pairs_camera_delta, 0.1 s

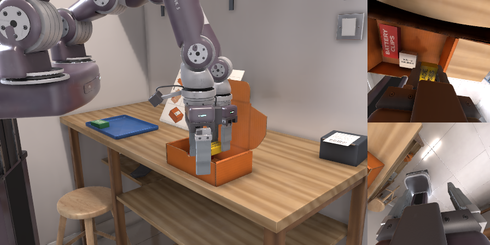R 33 78 716, 2 96 27, 10 26 -96, 94. L 107 66 995, 2 96 26, 63 19 -75, 39. Base. Camera 428, -3 -96 -26

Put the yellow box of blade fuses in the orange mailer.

R: position x=+0 y=+0 z=+0 grip=+1 | L: position x=-1 y=+18 z=+6 grip=-10 | base forward=+0 left=+0 turn_left=+0.0
